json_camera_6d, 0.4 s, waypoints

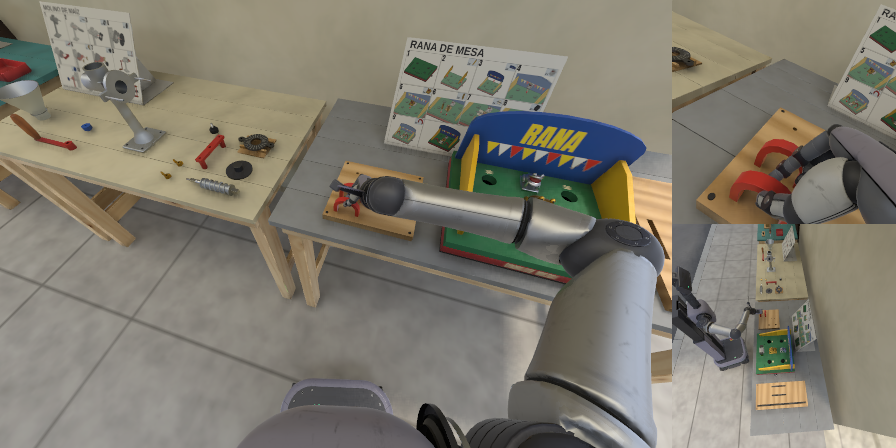R 31 -62 657, -46 39 80, 30 -78 55, 4, tips 13 25 104, 14 47 106, 6 37 58, -8 34 52. Base. Camera 527, 0 -58 -82
{"arm": {"position": [0.031, -0.062, 0.657], "rotation": [-0.835, -0.496, -0.240, 0.302, -0.777, 0.553], "gripper": 0.004, "thumb": [0.013, 0.025, 0.104], "index": [0.014, 0.047, 0.106], "middle": [0.006, 0.037, 0.058], "ring": [-0.008, 0.034, 0.052]}, "base": [0.000, 0.000, 0.000]}

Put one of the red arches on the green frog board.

{"arm": {"position": [0.058, -0.091, 0.605], "rotation": [-0.835, -0.495, -0.240, 0.302, -0.777, 0.553], "gripper": 0.000, "thumb": [0.014, 0.036, 0.101], "index": [0.016, 0.035, 0.101], "middle": [0.006, 0.037, 0.054], "ring": [-0.008, 0.034, 0.049]}, "base": [0.000, 0.000, 0.000]}
